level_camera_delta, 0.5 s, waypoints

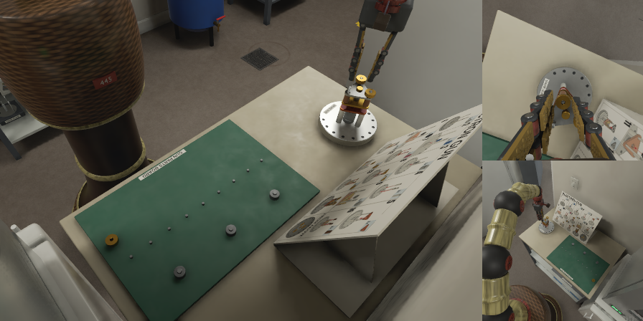R 302 507 686, 0 100 0, 93 0 -36, 29. Base. Camera 666, 2 78 63, 100 -2 0

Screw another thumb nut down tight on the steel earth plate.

R500503500501373500500 B500500500
